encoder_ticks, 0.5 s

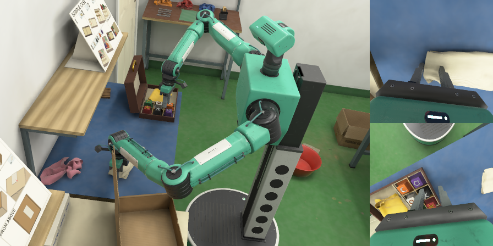R joints 107 50 -125 121 -90 63 -99, 483 -234 912, 0 5 -100, 25 97 5, 37. L joints 66 36 -83 83 73 -79 38, 644 207 793, 0 -4 -100, -16 -99 4, 41. Torso joints 646. Base. Camera 417 1350 2007, -3 -79 -61, -99 -6 13
3269,2621,622,3420,1021,2763,924,37,2797,2456,1107,2988,2875,1151,2478,41,646,0,0,2048

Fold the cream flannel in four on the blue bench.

3268,2620,623,3417,1023,2763,922,37,2792,2453,1107,2981,2872,1156,2475,41,645,0,0,2048
